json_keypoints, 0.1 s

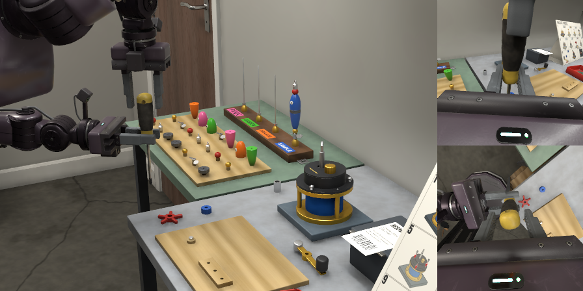R 326 -129 238, 0 -1 -100, 50 -87 0, 49. L 332 -137 162, 50 -87 0, -87 -50 0, 23. Base. Camera -629 -1207 693, 69 63 -36, 67 -75 -4
{"right": {"points": [326.2, -128.3, 357.8, 308.2, -98.8, 237.7, 343.0, -158.9, 237.9]}, "left": {"points": [271.7, -32.8, 161.3, 313.1, -147.5, 161.6, 350.5, -125.8, 161.7]}, "base": [0.0, 0.0, 0.000]}

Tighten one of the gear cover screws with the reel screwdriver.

{"right": {"points": [326.2, -129.8, 323.8, 308.8, -99.5, 203.9, 343.4, -159.7, 203.8]}, "left": {"points": [271.8, -32.9, 161.3, 323.1, -141.9, 161.6, 340.6, -131.7, 161.7]}, "base": [0.2, -0.1, 0.000]}
